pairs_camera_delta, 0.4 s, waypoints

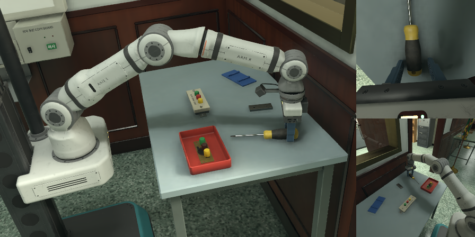R 339 39 1086, 13 81 57, 15 -58 80, 52. Base. Camera 1414, -12 -85 -51

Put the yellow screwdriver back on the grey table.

position x=-28 y=-69 z=-39 rotation rx=+0.0 ry=+0.1 rz=-0.2 grip=+18
